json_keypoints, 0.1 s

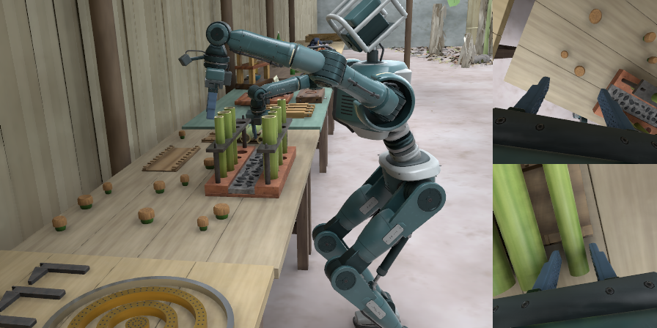R 388 -465 782, -8 -25 -97, -95 30 0, 45. L 585 378 1075, 18 -2 -98, 3 -100 2, 77. Base. Camera 546 1765 1350, -4 -95 -30, -100 5 -5
{"right": {"points": [398.3, -435.2, 898.0, 419.4, -474.6, 782.0, 357.5, -455.2, 782.3]}, "left": {"points": [563.9, 380.3, 1192.7, 586.2, 330.2, 1075.5, 583.7, 426.7, 1073.6]}, "base": [0.0, 0.0, 0.000]}

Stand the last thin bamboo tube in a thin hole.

{"right": {"points": [398.1, -435.3, 884.0, 419.4, -474.6, 768.0, 357.5, -455.2, 768.2]}, "left": {"points": [563.8, 380.5, 1192.8, 586.2, 330.5, 1075.7, 583.7, 427.0, 1073.8]}}
